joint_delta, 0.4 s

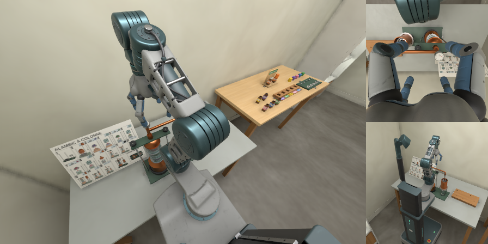R joints -7 -1 -29 97 1 112 -37, 380 45 503, 0 1 -100, 71 70 1, 119, tips 0 -69 158, 68 0 158, 0 68 158, -68 0 158. Torso joints 587. Base. Camera 8 123 837, 57 -34 -75, -51 -86 0

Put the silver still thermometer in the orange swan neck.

R648494493513494495364502t500499500i501500500m500501500r499500500 B500500500
